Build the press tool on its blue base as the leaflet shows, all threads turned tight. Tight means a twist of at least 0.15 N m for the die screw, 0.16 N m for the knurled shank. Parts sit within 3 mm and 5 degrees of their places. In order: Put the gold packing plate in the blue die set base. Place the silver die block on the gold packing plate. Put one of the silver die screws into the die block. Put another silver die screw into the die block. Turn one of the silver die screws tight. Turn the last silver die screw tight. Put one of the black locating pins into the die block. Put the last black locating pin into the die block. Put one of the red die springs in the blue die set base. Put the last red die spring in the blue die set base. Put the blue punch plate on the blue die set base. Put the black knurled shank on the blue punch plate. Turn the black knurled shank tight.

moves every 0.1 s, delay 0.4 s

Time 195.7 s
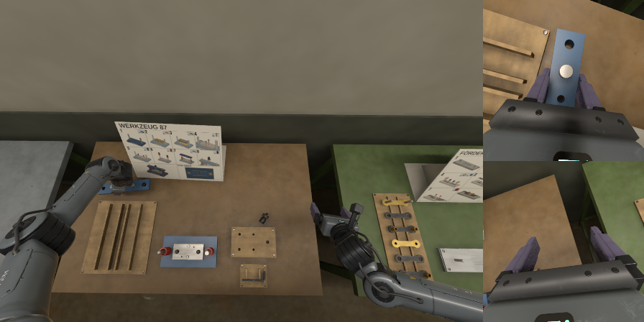C570 R575684272509578562599500486094e640601208 L357731300446584493489501599048e388623245 E500569

R497500501500500501500 L516482500505501492500
R487499503497500506500 L529478499509502487500
R476497504494501511494 L540478496512502482500
R472497503493501513500 L539480496511502483500
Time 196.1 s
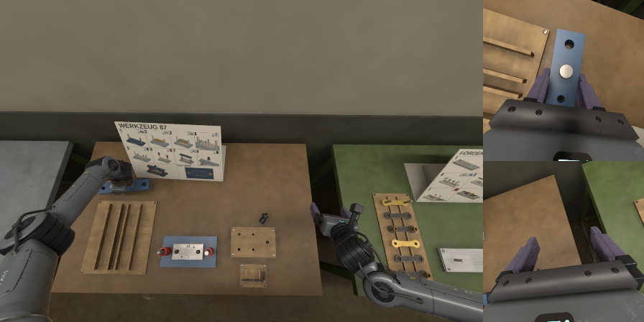C570 R575684272510578562599499486094e640601208 L358730300447584494489500599048e388623245 E500569

R471497502492501513500 L531483497509501487500
R471496503492501513500 L527484498507501489500
R470496503491501513491e496505519 L528484499507501489500
R460494504489502516500e491512528 L536481497509501487500
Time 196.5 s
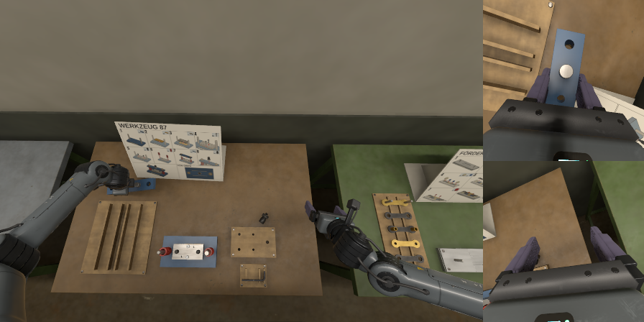C570 R568684273501582558598510484094e641598210 L372723298465593508491488599048e376618233 E500569

R449492506486502520493e484520533 L545476495512502484500
R441491506484502522500e480524535 L552473494513502481500
R438489507483503523496 L554472493513502480500e486481481
R438488507482503523500 L555471494514503479500e488481482
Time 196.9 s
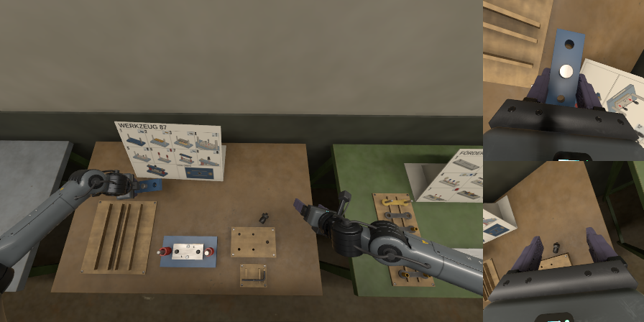C570 R555682274485587547594527480079e640598216 L384718296480596519489479597048e369613225 E500569

R438487507481502523500 L555470494515503479500e491484483
R438487507480501522500 L555470493515502479500e494489485
R439486508480501522500 L555470493515502478500e497495487
R439485508480502522500 L555469493515503478500e501503487
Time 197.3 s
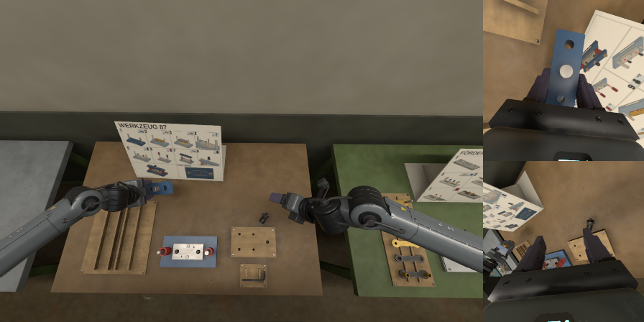C570 R529677277457586528580551467068e632607230 L407707293506593537485464592048e363606215 E500569

R439485507480501522500 L555468492515503478500e504509488
R442488506481500520500 L553468492515502479500e506513490
R446492505484500516500 L549469493514502480500
R458498502489500510500 L539474494511502484500
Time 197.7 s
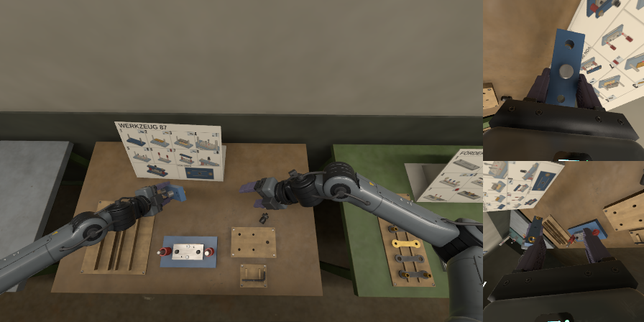C570 R502671279430571504559561448068e619618242 L431697290534576555475451583048e360602208 E500569

R472505500495500505500 L526481496507501489500
R485506500 L515488498504501493500
R494503500 L507493499502501496500
hold
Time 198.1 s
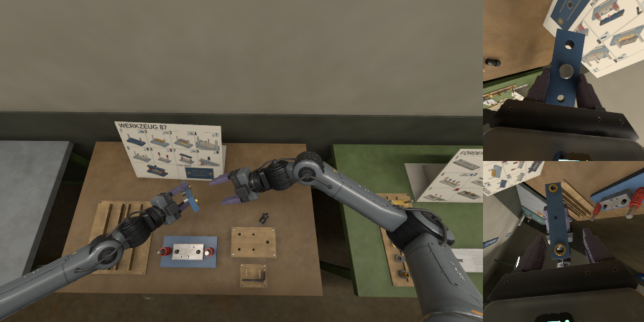C570 R477667281414549488543558431068e601627249 L454685286555550567463443573048e363609203 E500569

R500500500
hold
hold
R492503500
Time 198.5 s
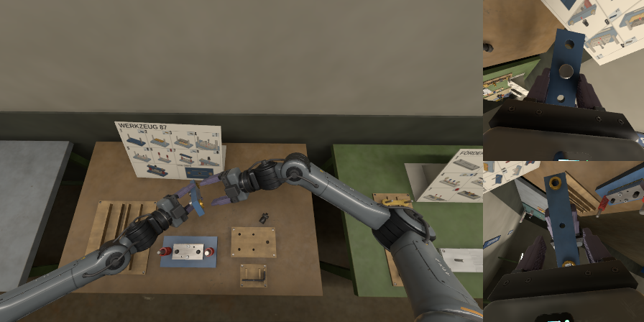C570 R471669281412546487541558429068e595631250 L459682285559542569459442571048e365613202 E500569

R485507498
R482508497
R484507498
R486506499
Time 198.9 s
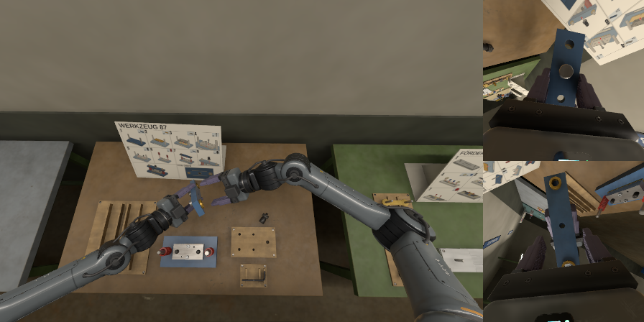C570 R471669281412546487541558430068e595631250 L459682285559542569459442571048e365613202 E500569

R488506499
hold
R498501501
R500500501
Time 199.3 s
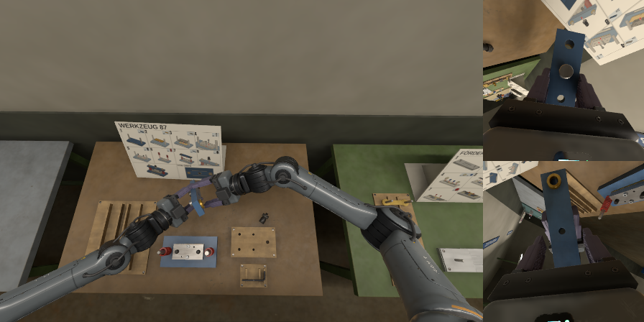C570 R463672280412546487541558430068e589633251 L459682285559542569459442571048e365613202 E500569

hold
hold
hold
R500500502
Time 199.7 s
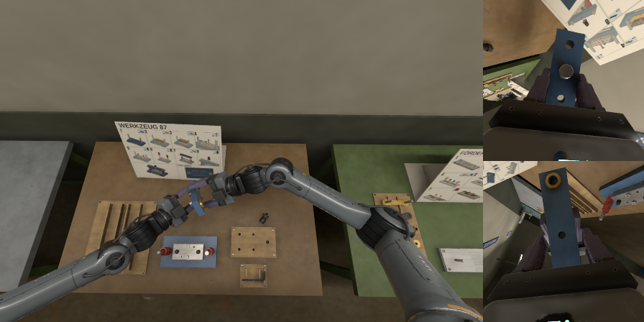C570 R461674279412546487541558430068e586634251 L459682285559542569459442571048e365613202 E500569

hold
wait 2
R500499501500500500460
R500499501500500500460
R500499501501500500460
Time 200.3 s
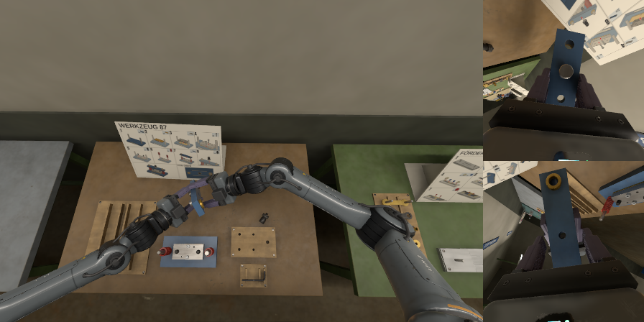C570 R461674280412546487541558430068e586634251 L459682285559542569459442571048e365613202 E500569

hold
R499500500500500500500
R499500500500500500460
R499500501500500500490
R500500501500500500490
R500500501500500500490
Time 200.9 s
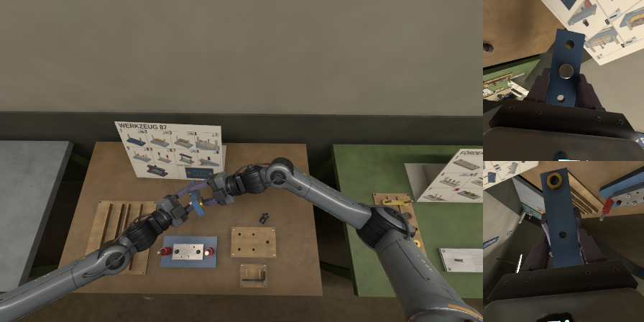C570 R461673280412547487541558430048e586634251 L459682285559542569459442571048e365613202 E500569

hold
hold
hold
hold
L500499501500500499520
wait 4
L499502498500500500500
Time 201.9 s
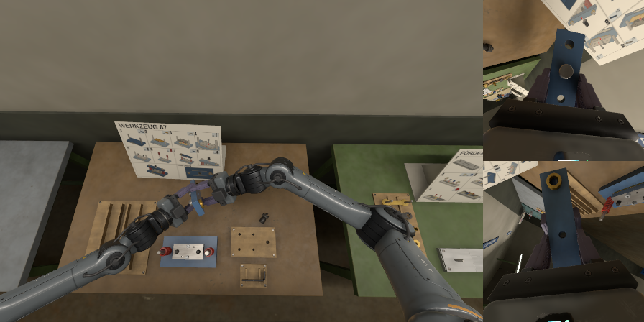C570 R461674280413547487542558430048e586634251 L459682286559542569459442571048e365613202 E500569

hold
R499494501
hold
L499500501
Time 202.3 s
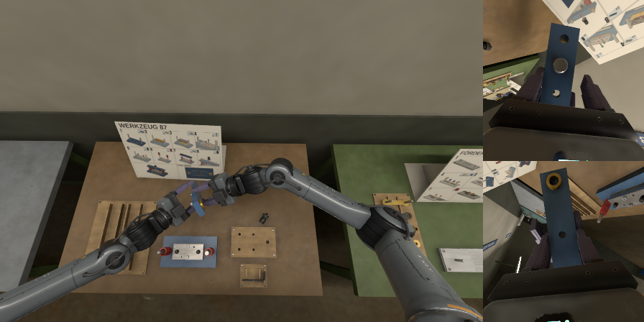C570 R462675279414548487543557430048e586634252 L460681286559542569459442570068e365613202 E500569

hold
L496497496
L489493489
R505494501501499502500 L480489481499499502500
R514490500504498501500 L472486475499499504500
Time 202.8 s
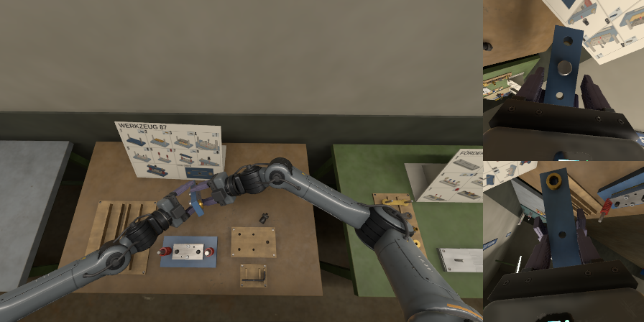C570 R461674280413548487542557430048e586634252 L460682285559542569459442570068e365613201 E500569

R514493495513493500500 L464491478497497510500
R502502485526486499500 L456502488494493519500
R490511476534481498500 L449509496493491524500
R487511471535478497500 L446511497492491526500
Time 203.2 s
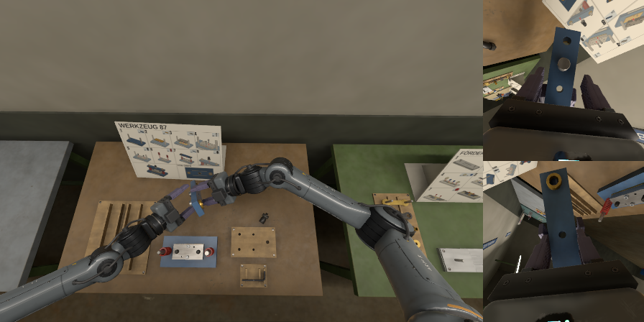C570 R462673279413548487543559431048e588633252 L453678279558544569459442571068e359601199 E500569

R488511469534477497500 L446510497492490527500
R487513470534476497500 L446509497493490527500
R487516468534474496500 L447509496493490526500
R486515469533474495500 L448508496494490526500
